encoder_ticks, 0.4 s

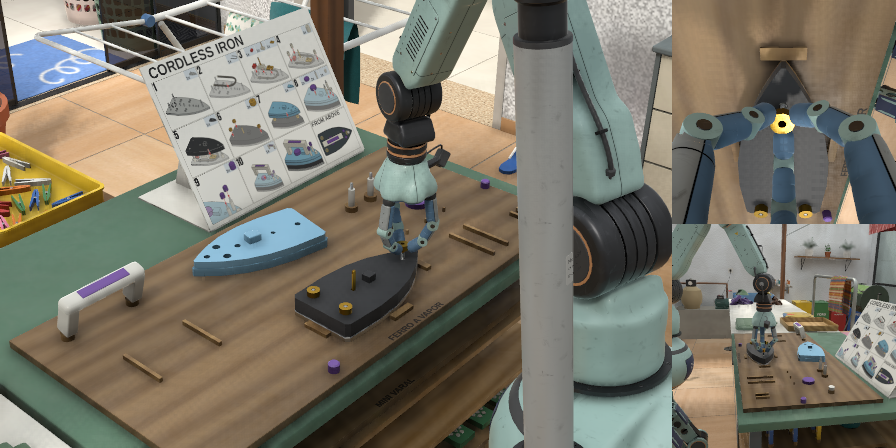R joints 17 18 126 4 29 -170, 356 -112 77, 0 0 -100, -86 51 0, 13, tips 0 -16 146, 12 6 146, -12 7 146. Torso joints 281. Base. Camera -476 990 912, 57 -65 -50, -75 -66 0
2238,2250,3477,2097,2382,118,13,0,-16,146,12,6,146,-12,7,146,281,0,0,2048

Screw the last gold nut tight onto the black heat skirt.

2238,2269,3480,2100,2360,192,0,0,-2,140,-2,-4,137,1,-3,138,281,0,0,2048
